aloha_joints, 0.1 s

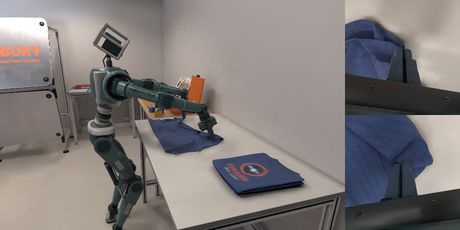R joints 76 51 -95 73 -107 51 -55, 606 -372 39, 40 -3 -92, 91 -9 40, 3. L joints 77 2 -89 39 -103 81 75, 606 70 44, 4 6 -100, 59 -81 -3, 2. Torso joints 423. Base. Camera -135 -1533 581, 35 89 -28, 93 -37 -1
[1.337, 0.041, -1.551, 0.687, -1.802, 1.405, 1.302, 0.02, 1.320, 0.894, -1.658, 1.274, -1.875, 0.895, -0.966, 0.02, 0.423, 0.000, 0.000, 0.000]

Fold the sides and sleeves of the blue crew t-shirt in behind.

[1.347, 0.091, -1.546, 0.772, -1.815, 1.392, 1.399, 0.03, 1.331, 0.906, -1.655, 1.297, -1.877, 0.910, -0.960, 0.05, 0.423, 0.000, 0.000, 0.000]
